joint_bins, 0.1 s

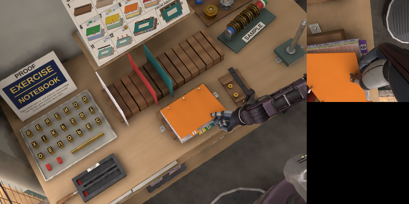R joints 66 63 -103 128 29 -43 -118, 440 -129 83, 82 50 -27, -29 -4 -96, 0, tips 12 36 103, 19 44 105, 5 44 105, -9 36 47, -18 35 43. Torso joints 689. Base. Camera 140 264 1413, 34 -18 -92, -64 -76 -9

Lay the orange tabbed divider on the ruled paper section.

128 128 128 128 128 128 128 0 126 119 134 129 133 131 128 133 132 128 128 128 128 128 128 128 128 128 128
